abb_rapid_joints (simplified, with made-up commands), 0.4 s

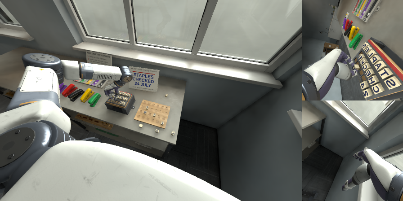R joints 16 141 -51 130 -39 8 158, 346 -471 304, 0 0 -100, 100 0 0, 96, tips 15 -12 123, 21 106 124, 4 106 125, -13 107 122, -28 104 102. L joints 84 58 -112 95 71 -105 127, 424 440 117, -40 -3 -91, 8 -100 0, 3, tips 16 -34 124, 16 -61 125, 7 -44 66, -10 -42 59, -21 -41 54. Torso joints 753. Base. Head 22 53. Camera 119 28 676, 56 23 -80, 38 -93 0
T_ROB_R: MoveAbsJ [16.1,140.7,-51.5,130.3,-39.5,8.1,158.2], v10, fine, tool0;
T_ROB_R: g_MoveTo 96.0;
T_ROB_R: Set_thumb [14.9,-12.0,123.1];
T_ROB_R: Set_index [21.1,105.6,124.2];
T_ROB_R: Set_middle [3.9,106.3,125.3];
T_ROB_R: Set_ring [-12.6,106.7,121.6];
T_ROB_R: Set_little [-28.1,104.4,102.2];
T_ROB_L: MoveAbsJ [84.4,58.4,-112.3,95.2,71.3,-104.5,126.6], v10, fine, tool0;
T_ROB_L: g_MoveTo 3.5;
T_ROB_L: Set_thumb [15.8,-34.2,124.3];
T_ROB_L: Set_index [15.6,-61.0,125.4];
T_ROB_L: Set_middle [6.9,-44.3,66.4];
T_ROB_L: Set_ring [-9.6,-41.5,59.2];
T_ROB_L: Set_little [-21.3,-40.7,53.6];
Set_torso [752.7];
Set_base [0.0,0.0,0.0];
Set_head [22.1,53.1];

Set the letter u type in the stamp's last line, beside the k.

T_ROB_R: MoveAbsJ [16.1,140.7,-51.4,130.4,-39.5,8.1,158.2], v10, fine, tool0;
T_ROB_L: MoveAbsJ [83.3,57.9,-112.4,94.2,70.9,-103.4,126.9], v30, fine, tool0;
T_ROB_L: g_MoveTo 0.0;
T_ROB_L: Set_thumb [16.9,-40.9,122.4];
T_ROB_L: Set_index [16.5,-54.7,123.6];
T_ROB_L: Set_middle [6.8,-44.5,66.4];
T_ROB_L: Set_ring [-9.7,-41.4,59.1];
T_ROB_L: Set_little [-21.0,-39.9,54.1];
